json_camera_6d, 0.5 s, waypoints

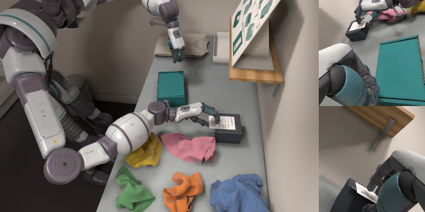R 236 69 1101, 79 49 36, 60 -50 -63, 30, tips 22 33 153, 30 83 154, 6 84 154. L 90 -258 1327, 3 64 77, -47 -67 58, 0, tips 21 -49 152, 30 -64 155, 6 -63 154. Base. Camera 1728, -7 -70 -71
{"right": {"position": [0.236, 0.069, 1.101], "rotation": [0.132, -0.712, 0.690, 0.596, -0.499, -0.629], "gripper": 0.030, "thumb": [0.022, 0.033, 0.153], "index": [0.030, 0.083, 0.154], "middle": [0.006, 0.084, 0.154]}, "left": {"position": [0.090, -0.258, 1.327], "rotation": [-0.881, 0.377, -0.285, -0.472, -0.667, 0.577], "gripper": 0.000, "thumb": [0.021, -0.049, 0.152], "index": [0.030, -0.064, 0.155], "middle": [0.006, -0.063, 0.154]}, "base": [0.000, 0.000, 0.000]}

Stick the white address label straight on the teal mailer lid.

{"right": {"position": [0.236, 0.069, 1.101], "rotation": [0.132, -0.711, 0.691, 0.596, -0.500, -0.628], "gripper": 0.012, "thumb": [0.022, 0.044, 0.153], "index": [0.030, 0.076, 0.154], "middle": [0.006, 0.074, 0.154]}, "left": {"position": [0.090, -0.259, 1.326], "rotation": [-0.881, 0.378, -0.286, -0.473, -0.667, 0.576], "gripper": 0.000, "thumb": [0.022, -0.051, 0.152], "index": [0.029, -0.062, 0.153], "middle": [0.006, -0.063, 0.154]}, "base": [0.001, 0.000, 0.000]}
